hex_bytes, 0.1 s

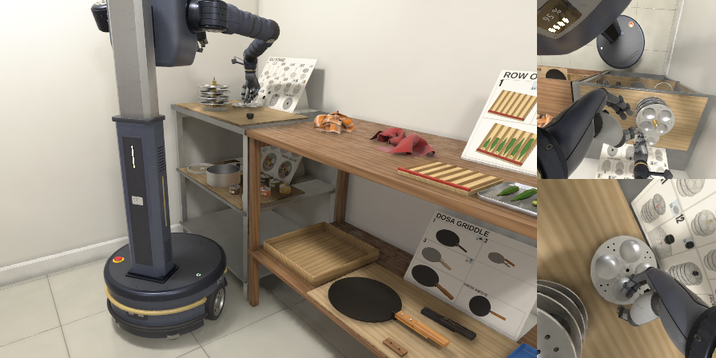R -118 260 2034, -28 82 -50, 40 58 71, 21, tips 15 29 124, 24 65 125, 6 66 125, -10 40 66, -22 39 59. L -305 -4 1803, 16 56 81, 11 -83 55, 21, tips 15 -29 124, 24 -65 126, 6 -65 125, -10 -40 66, -21 -39 59. Base. Camera 1168, 1 33 95, 100 -2 0

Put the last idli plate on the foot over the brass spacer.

7DB80784A800800800D6180884F7EB7FA7D47F47F97DC7F3800800800800800800800800800800800800C7A800800800800800800800800800800800800800800800800800800
